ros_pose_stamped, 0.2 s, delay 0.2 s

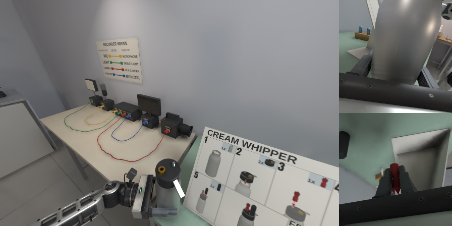R 194 -562 143, 33 49 -81, -83 56 0, 17. L 331 -48 80, -15 -99 1, -99 15 0, 78. Base. Camera 131 -11 499, 88 -11 -47, -12 -99 0
right_pose: {position: {x: 0.1945, y: -0.5617, z: 0.1432}, orientation: {x: -0.447, y: 0.839, z: 0.147, w: 0.273}}
right_gripper: {position: 0.0166}
left_pose: {position: {x: 0.3312, y: -0.0480, z: 0.0796}, orientation: {x: 0.458, y: -0.534, z: 0.464, w: 0.538}}
left_gripper: {position: 0.0777}
base: {forward: 0.0000, left: 0.0000, turn_left: 0.000}

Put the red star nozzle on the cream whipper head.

right_pose: {position: {x: 0.2414, y: -0.5414, z: 0.2328}, orientation: {x: -0.476, y: 0.823, z: 0.155, w: 0.266}}
right_gripper: {position: 0.0009}
left_pose: {position: {x: 0.3311, y: -0.0481, z: 0.0797}, orientation: {x: 0.459, y: -0.534, z: 0.463, w: 0.538}}
left_gripper: {position: 0.0677}
base: {forward: -0.0003, left: 0.0000, turn_left: 0.000}
